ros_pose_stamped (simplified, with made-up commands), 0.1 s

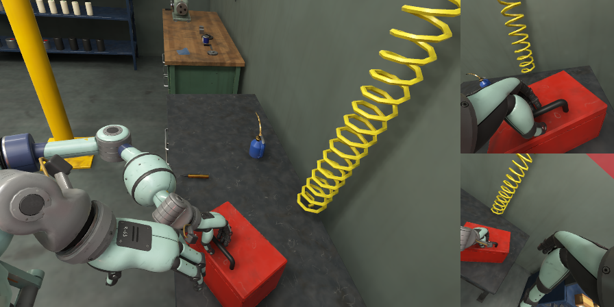R 525 -192 1404, 0 0 -100, 100 0 0, 96, tips 15 -12 123, 21 106 124, 4 106 125, -13 107 122. L 678 22 1093, 17 -21 -96, -87 -49 -4, 30, tips 15 -25 124, 21 -69 125, 4 -69 125, -12 -70 122. Camera 554 -398 1808, 21 74 -64, 98 -19 10
right_pose: {position: {x: 0.5245, y: -0.1918, z: 1.4036}, orientation: {x: 0.707, y: 0.707, z: -0.001, w: 0.001}}
right_gripper: {position: 0.0960}
right_thumb: {thumb_x: 0.0149, thumb_y: -0.0120, thumb_z: 0.1231}
right_index: {index_x: 0.0211, index_y: 0.1056, index_z: 0.1242}
right_middle: {middle_x: 0.0039, middle_y: 0.1063, middle_z: 0.1253}
right_ring: {ring_x: -0.0125, ring_y: 0.1067, ring_z: 0.1216}
left_pose: {position: {x: 0.6778, y: 0.0216, z: 1.0926}, orientation: {x: 0.853, y: -0.504, z: 0.126, w: 0.048}}
left_gripper: {position: 0.0299}
left_thumb: {thumb_x: 0.0150, thumb_y: -0.0245, thumb_z: 0.1239}
left_index: {index_x: 0.0209, index_y: -0.0695, index_z: 0.1253}
left_middle: {middle_x: 0.0042, middle_y: -0.0692, middle_z: 0.1251}
left_ring: {ring_x: -0.0124, ring_y: -0.0703, ring_z: 0.1216}

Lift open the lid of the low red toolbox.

right_pose: {position: {x: 0.5245, y: -0.1918, z: 1.4036}, orientation: {x: 0.707, y: 0.707, z: 0.000, w: 0.001}}
left_pose: {position: {x: 0.6779, y: 0.0217, z: 1.0927}, orientation: {x: 0.853, y: -0.504, z: 0.126, w: 0.048}}
left_gripper: {position: 0.0226}
left_thumb: {thumb_x: 0.0150, thumb_y: -0.0285, thumb_z: 0.1239}
left_index: {index_x: 0.0209, index_y: -0.0645, index_z: 0.1253}
left_middle: {middle_x: 0.0042, middle_y: -0.0642, middle_z: 0.1251}
left_ring: {ring_x: -0.0124, ring_y: -0.0653, ring_z: 0.1216}
